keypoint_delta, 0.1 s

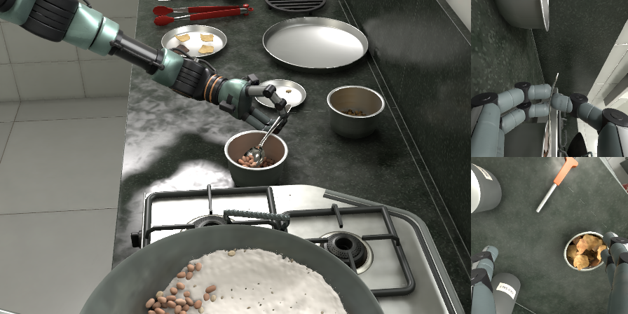R -391 590 147, 0 100 0, 65 0 76, 126, tips 0 -75 146, 12 74 147, -12 74 147. L 99 721 1009, 86 8 -50, 2 -99 -13, 0, tips 0 9 129, 12 -6 129, -12 -6 130. Camera 800, 0 63 78, 100 0 0

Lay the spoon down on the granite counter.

R500500500 L501499507504501506502502503t500494497i500505497m500507495
